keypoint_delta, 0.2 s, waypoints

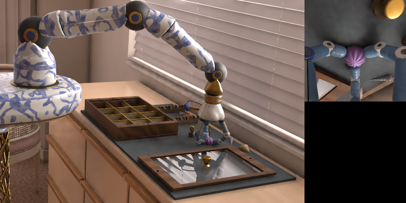R 236 603 1634, 0 100 0, 81 0 59, 32, tips 0 -25 132, 20 11 132, -21 12 132. Base. Camera 614, 2 27 96, 100 -7 0

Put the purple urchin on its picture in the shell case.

R500499500512501509488501491t500503498i497498498m504498498 B500500500
